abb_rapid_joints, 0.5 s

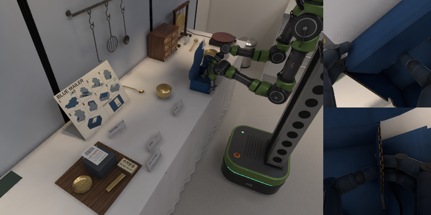R joints -8 -1 94 33 -64 82, 568 -124 28, 49 -11 -86, -6 -99 9, 0, tips 0 -4 125, 12 10 131, -12 9 130. L joints -15 -7 106 25 -53 147, 492 63 54, 15 -12 -98, 74 -64 19, 74, tips 0 46 145, 12 -46 147, -12 -44 147. Torso joints 618. Base. Camera 263 1371 1006, 30 -68 -67, -91 -41 1
T_ROB_R: MoveAbsJ [-7.7,-0.6,93.9,33.5,-63.8,81.6], vmax, fine, tool0;
T_ROB_R: g_MoveTo 0.0;
T_ROB_R: Set_thumb [0.0,-3.8,124.7];
T_ROB_R: Set_index [11.5,10.3,131.5];
T_ROB_R: Set_middle [-11.5,9.3,130.0];
T_ROB_L: MoveAbsJ [-14.8,-6.9,105.9,24.9,-53.4,147.2], vmax, fine, tool0;
T_ROB_L: g_MoveTo 73.6;
T_ROB_L: Set_thumb [0.0,45.8,145.4];
T_ROB_L: Set_index [11.5,-46.3,146.7];
T_ROB_L: Set_middle [-11.5,-43.5,146.8];
Set_torso [618.0];
Set_base [0.0,0.0,0.0];

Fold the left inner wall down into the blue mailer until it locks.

T_ROB_R: MoveAbsJ [-7.5,-0.4,92.6,34.1,-63.5,80.9], vmax, fine, tool0;
T_ROB_R: Set_thumb [0.0,7.9,116.2];
T_ROB_R: Set_index [11.5,0.3,127.5];
T_ROB_R: Set_middle [-11.5,-5.6,121.2];
T_ROB_L: MoveAbsJ [-14.7,-6.2,104.7,24.6,-54.8,147.1], vmax, fine, tool0;
T_ROB_L: g_MoveTo 51.4;
T_ROB_L: Set_thumb [0.0,31.5,144.4];
T_ROB_L: Set_index [11.5,-35.8,146.7];
T_ROB_L: Set_middle [-11.5,-32.3,145.7];
